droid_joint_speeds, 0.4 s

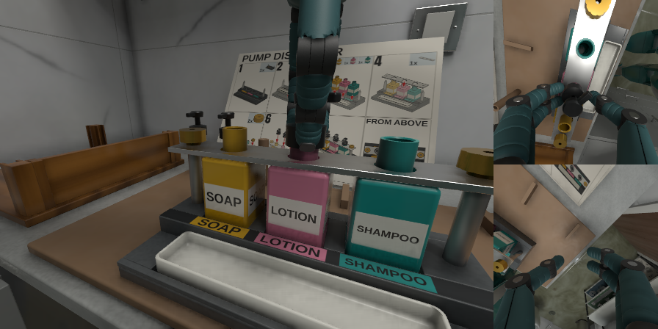R joints 110 80 -83 102 110 -92 111, 456 -288 186, 1 0 -100, 41 -91 0, 33, tips 0 -26 145, 12 24 146, -12 24 147. L joints 116 36 -79 99 -72 86 -103, 390 -32 144, 0 0 -100, -99 17 0, 35, tips 0 26 145, 12 -25 146, -12 -26 147. Torso joints 471. Base. Head 4 17. Camera 201 6 167, 95 6 -30, 6 -100 0

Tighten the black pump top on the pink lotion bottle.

[0.02, 0.01, 0.01, 0.01, 0.00, -0.01, 0.01, 0.74, 0.000, 0.000, 0.000, 0.000, 0.000, 0.000, 0.000, 0.000, 0.000, 0.30, 0.06, -0.04, -0.13, 0.28, 0.07, 1.15, 0.71, 0.000, 0.002, 0.000, 0.000, -0.002, 0.000, 0.000, 0.000, 0.000, -0.005, 0.000, 0.000, 0.000, 0.00, 0.00]
